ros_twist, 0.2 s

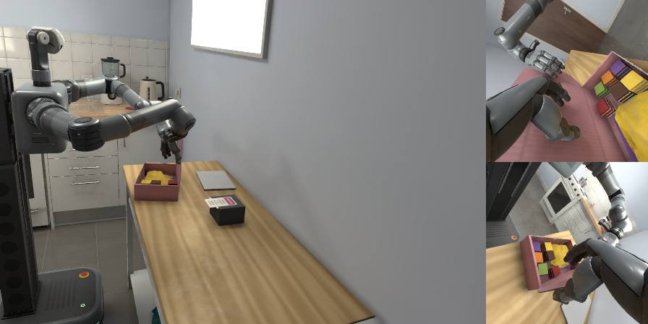R 531 -235 1011, 22 15 -96, -40 91 4, 64, tips 17 9 125, 27 87 126, 6 92 125, -16 89 121. L 559 -30 994, 41 -24 -88, 13 97 -20, 55, tips 17 -11 124, 27 -83 125, 6 -83 125, -13 -40 66. Base. Camera 253 -1598 1478, 38 87 -32, 92 -37 9

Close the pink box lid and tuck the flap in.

right_twist: {linear: {x: 0.012, y: -0.008, z: 0.000}, angular: {x: -0.03, y: -0.02, z: 0.00}}
right_gripper: {position: 0.072}
right_thumb: {thumb_x: 0.000, thumb_y: -0.053, thumb_z: -0.004}
right_index: {index_x: -0.001, index_y: 0.026, index_z: -0.004}
right_middle: {middle_x: 0.000, middle_y: 0.005, middle_z: 0.000}
right_ring: {ring_x: 0.002, ring_y: 0.006, ring_z: 0.000}
left_twist: {linear: {x: -0.026, y: 0.104, z: 0.016}, angular: {x: 0.15, y: 0.08, z: -0.50}}
left_gripper: {position: 0.056}
left_thumb: {thumb_x: 0.000, thumb_y: 0.000, thumb_z: 0.000}
left_index: {index_x: 0.000, index_y: 0.000, index_z: 0.000}
left_middle: {middle_x: 0.000, middle_y: 0.000, middle_z: 0.000}
left_ring: {ring_x: 0.000, ring_y: 0.000, ring_z: 0.000}
cmd_vel: {linear: {x: 0.000, y: 0.000}, angular: {z: 0.00}}
